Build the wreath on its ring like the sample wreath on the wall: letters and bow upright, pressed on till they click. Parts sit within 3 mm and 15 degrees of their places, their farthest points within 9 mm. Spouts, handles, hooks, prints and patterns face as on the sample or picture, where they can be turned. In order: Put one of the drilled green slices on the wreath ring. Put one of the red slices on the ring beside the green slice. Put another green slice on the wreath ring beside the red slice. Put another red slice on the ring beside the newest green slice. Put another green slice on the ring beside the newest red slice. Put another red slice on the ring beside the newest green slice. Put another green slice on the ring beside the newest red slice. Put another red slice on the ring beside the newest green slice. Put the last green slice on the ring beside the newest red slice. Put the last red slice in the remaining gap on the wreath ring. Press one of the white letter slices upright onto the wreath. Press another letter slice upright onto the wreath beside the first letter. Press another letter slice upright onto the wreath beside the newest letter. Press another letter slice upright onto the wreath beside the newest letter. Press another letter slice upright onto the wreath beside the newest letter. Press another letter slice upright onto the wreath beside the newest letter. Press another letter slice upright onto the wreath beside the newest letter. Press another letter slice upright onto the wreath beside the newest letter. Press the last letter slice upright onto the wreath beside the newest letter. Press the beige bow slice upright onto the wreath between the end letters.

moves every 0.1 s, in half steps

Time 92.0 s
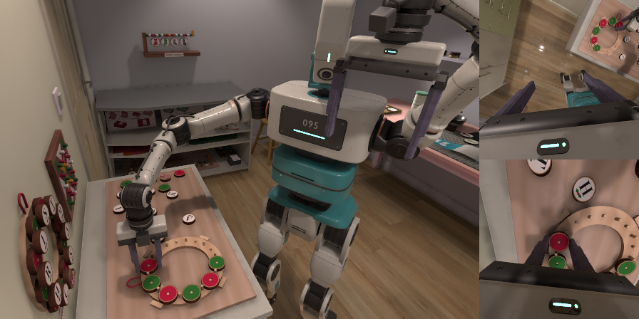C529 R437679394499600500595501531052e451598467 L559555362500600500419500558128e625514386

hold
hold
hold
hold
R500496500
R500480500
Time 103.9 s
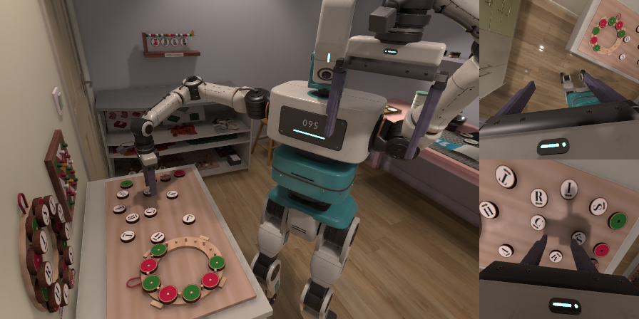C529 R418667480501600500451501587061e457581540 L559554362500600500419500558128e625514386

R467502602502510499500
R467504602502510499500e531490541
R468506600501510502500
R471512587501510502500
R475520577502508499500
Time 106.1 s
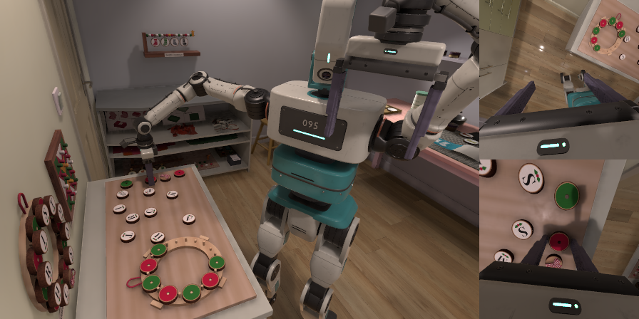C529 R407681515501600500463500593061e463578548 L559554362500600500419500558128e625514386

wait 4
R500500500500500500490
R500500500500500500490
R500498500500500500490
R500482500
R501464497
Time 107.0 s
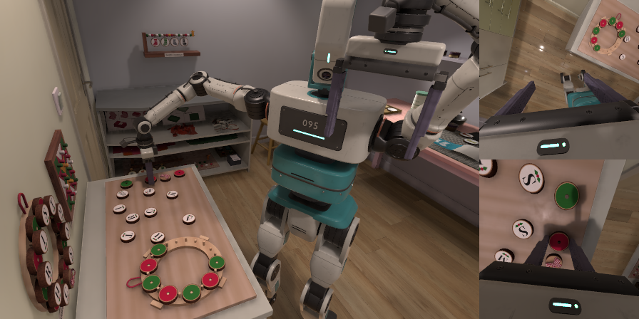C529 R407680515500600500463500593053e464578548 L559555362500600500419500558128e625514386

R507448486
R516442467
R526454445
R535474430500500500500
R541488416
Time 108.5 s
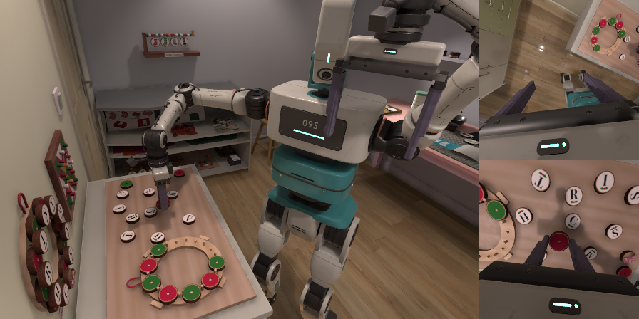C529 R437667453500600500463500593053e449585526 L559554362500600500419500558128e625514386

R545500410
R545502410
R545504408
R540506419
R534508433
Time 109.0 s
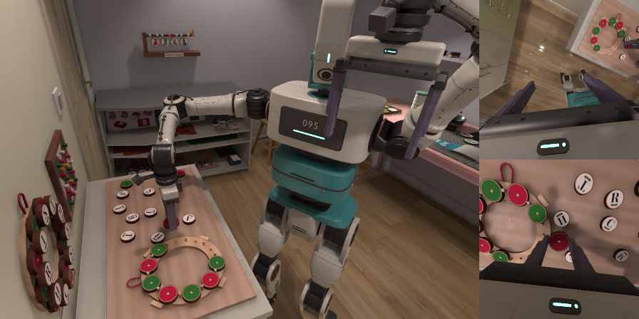C529 R449668429500600501463499593053e444590503 L559555362500600500419500558128e625514386

R526512449
R517516464
R508518479
R504518489
R503514497
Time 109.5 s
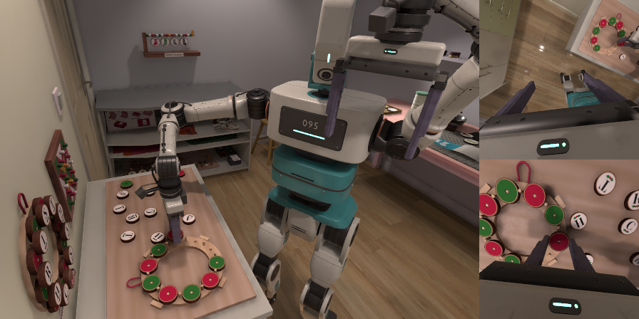C529 R453672420500600500463500593053e444594494 L559555362500600500419500558128e625514386

R502510499
hold
hold
hold
R500508500
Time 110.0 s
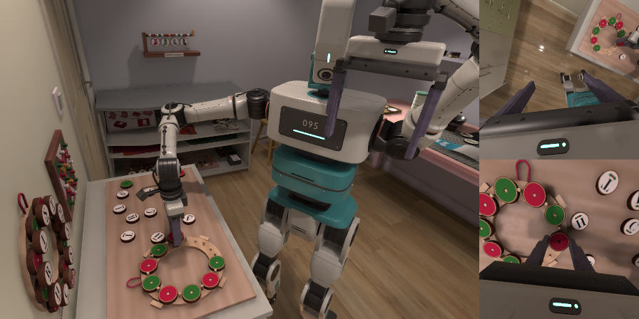C529 R453673420500600500463500593053e444594494 L559554362500600500419500558128e625514386

R500518500
R500518500
R500512500
R500508500
R499510503
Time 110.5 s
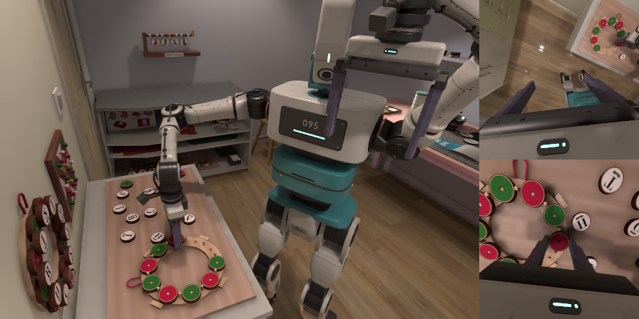C529 R453677420500600500463500593053e445595493 L559554362500600500419500558128e625514386

R501514502e500498500
R501516502
R502516504
R502518504
hold
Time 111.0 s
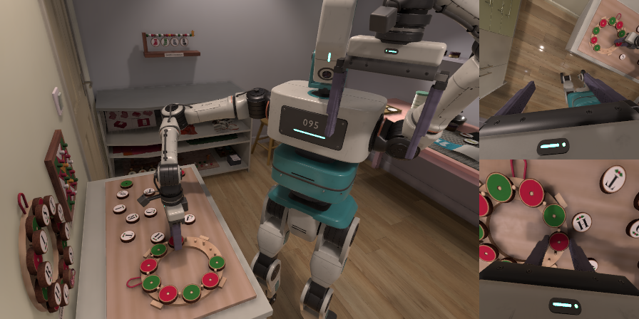C529 R453679420500600500463500593053e445595493 L559554362500600500419500558128e625514386

hold
hold
R501508502
R500504500502500499510
R500502500502500499508
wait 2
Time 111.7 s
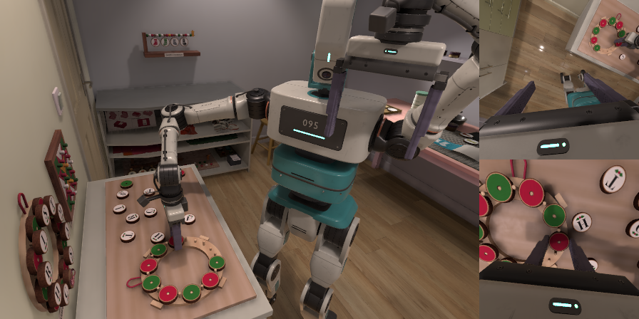C529 R453679420500600500462500593054e445595493 L559554362500600500419500558128e625514386

hold
hold
R500496500
R500480500
R499464503
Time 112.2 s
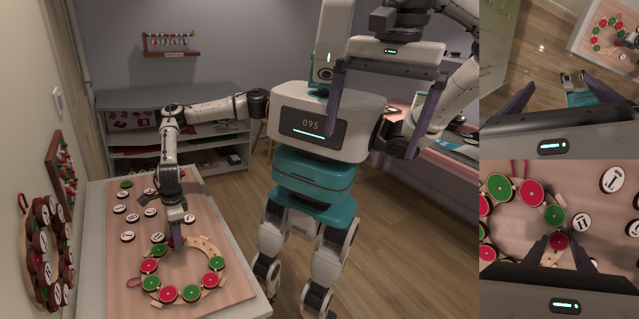C529 R453677420500600500462500593061e445595493 L559554362500600500419500558128e625514386

R489456514
R474456529
R460468548
R448482565
R439490575
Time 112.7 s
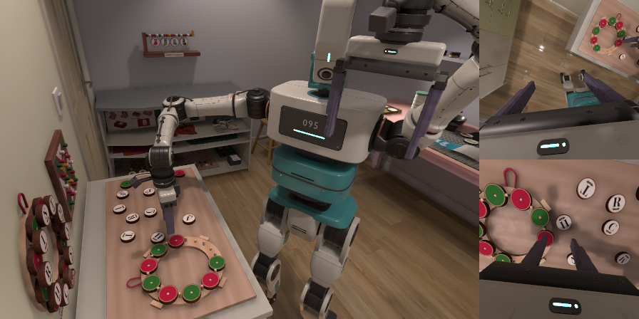C529 R445668430500600500463500593061e444590504 L559555362500600500419500558128e625514386

R433496580
R430500584500500500500
R432500583
R432500583
R432500583
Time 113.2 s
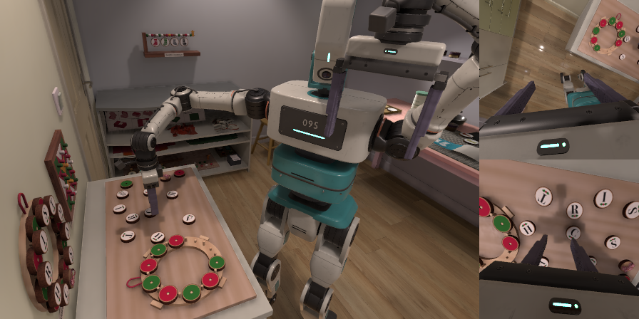C529 R426667452500600500462500593061e449586523 L559554362500600500419500558128e625514386

R432500583
R432500583
R432500583
R432500583
R431500581
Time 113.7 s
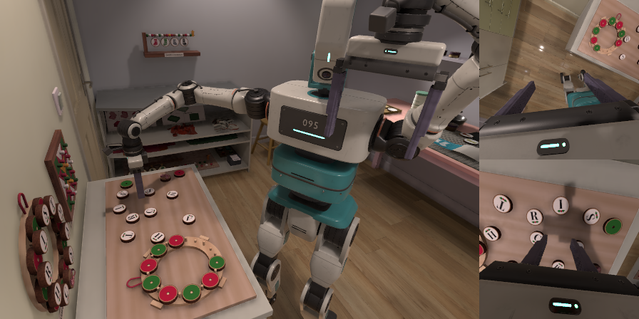C529 R408667475501600500462500593061e453583533 L559554362500600500419500558128e625514386

R432502583
R432504583
R433506580
R440512572
R449518562
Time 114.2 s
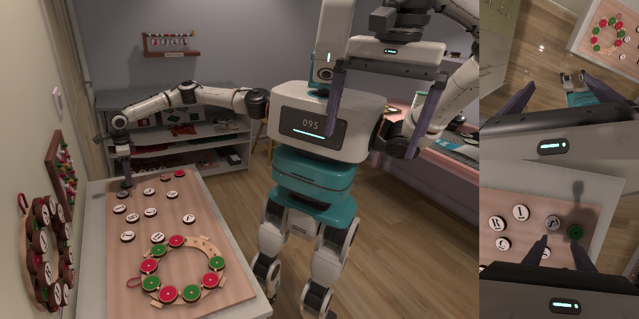C529 R390669497501600500462501593061e453584533 L559554362500600500419500558128e625514386

R461526546
R473528532
R484526518
R491520510
R497512503
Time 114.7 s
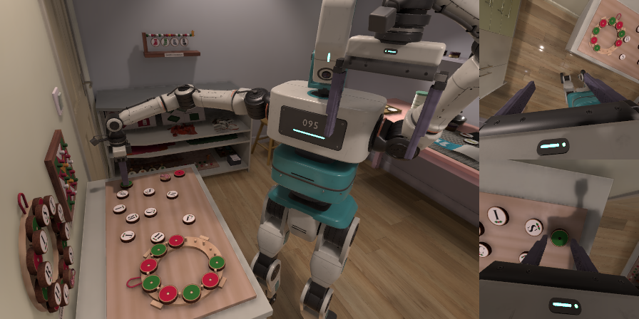C529 R383675505500600500462500593061e451587529 L559554362500600500419500558128e625514386

hold
hold
hold
R500518500
R498532501
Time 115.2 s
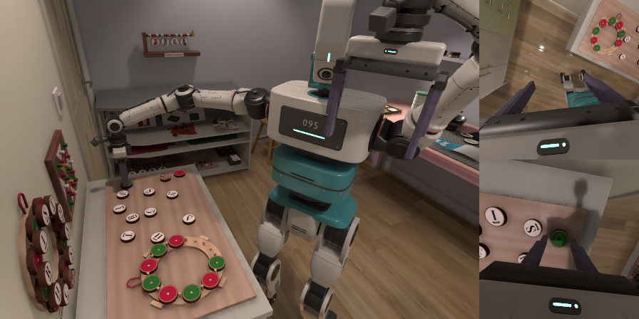C529 R383677505500600500462500593061e451588528 L559554362500600500419500558128e625514386

R500530500
R500516500
R500506500
hold
hold
R500500500500500500472
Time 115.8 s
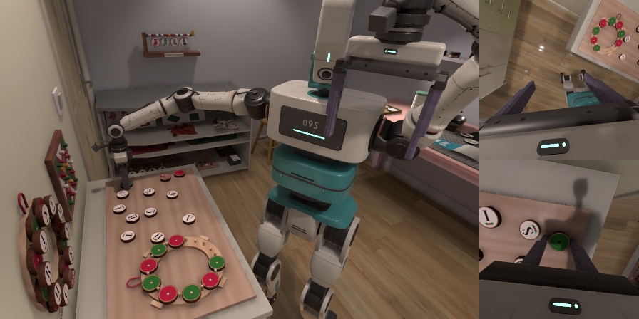C529 R383681505500600500462500593061e450589527 L559554362500600500419500558128e625514386

hold
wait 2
R500500500500500500490
R500500500500500500490
R500498500500500500490
R500482500
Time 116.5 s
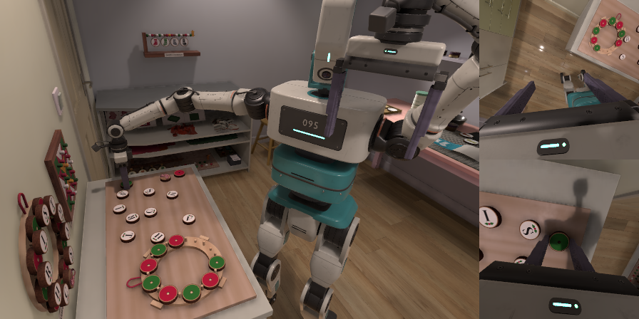C529 R383681505500600500462500593053e450589527 L559554362500600500419500558128e625514386

R501462497
R512446488500502500500
R528442474500506500500
R545456458499508498500
R560474443499508498500
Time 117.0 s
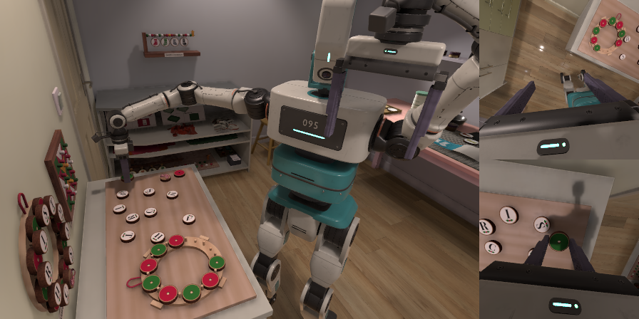C529 R388669500500600500466500594053e453584534 L559554362500600500419500558128e625514386

R568488431499508498500
R575494427499508498500
R577498427499508498500
R577500427499510498500
R576502425499510498500
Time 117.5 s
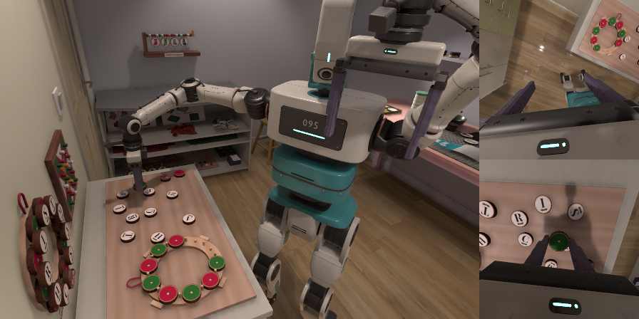C529 R408667480500600500474500596053e455582537 L559554362500600500419500558128e625514386

R576502425499508498500
R577500427499508498500
R577500427500508500500
R576500425500510500500
R576500425499510498500
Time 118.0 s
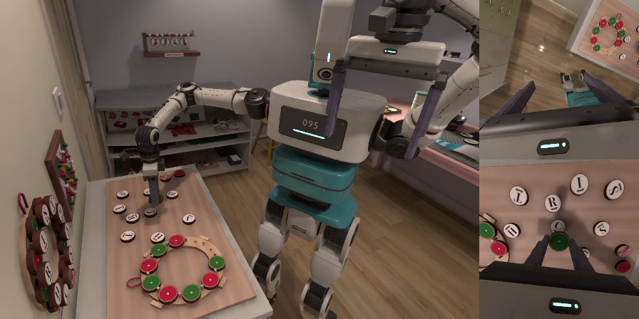C529 R429667460499600500482499598053e452586530 L559554362500600500419500558128e625514386

R575500427499508498500e480514454
R575500427499508498500
R574498426500510500500
R577500427500510500500
R576502425497508499500
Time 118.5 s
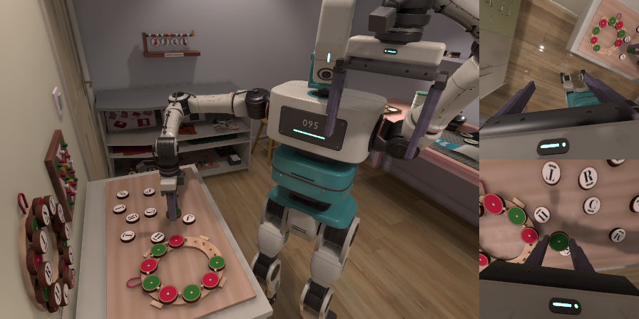C529 R450667440500600501490499600053e446591514 L559554362500600500419500558128e625514386

R573504428497508499500
R567506435500508500500
R556508444500508500500e498516431
R543512459499508498500
R529516472497506499500
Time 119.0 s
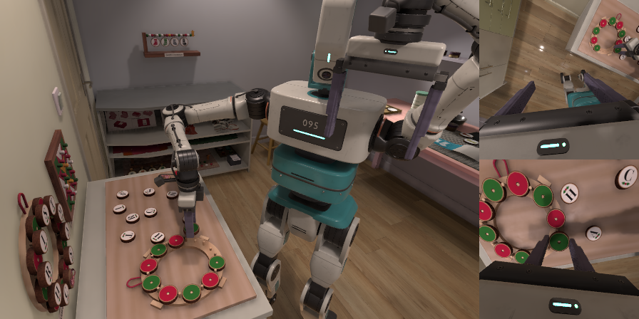C529 R467669423500600500498500600053e445597495 L559555362500600500419500558128e625514386

R517518484
R508518492500502500500
R503514497
R502510499
hold
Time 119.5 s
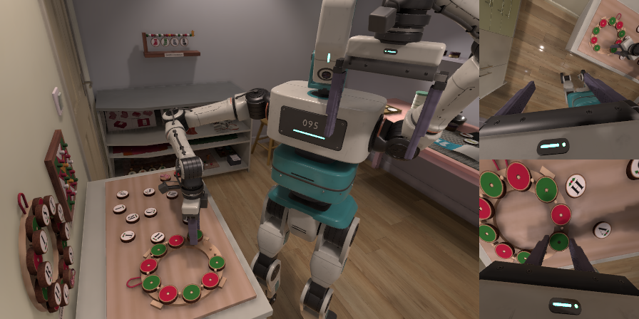C529 R469673421500600500500500600053e446600492 L559555362500600500419500558128e625514386

R500502500
hold
hold
R500508500
R500516500
R500518500
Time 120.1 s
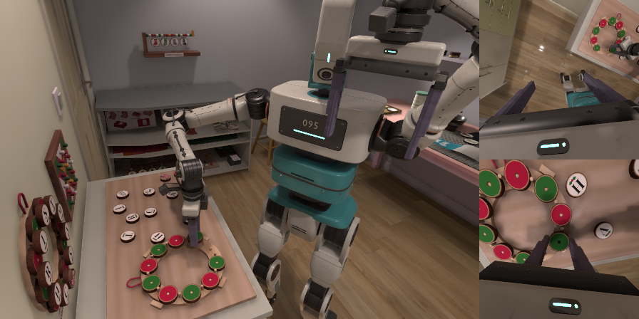C529 R469675421500600500500500600053e446600492 L559554362500600500419500558128e625514386

R498512501
R498508501
R498510501
R501514502
R501516502
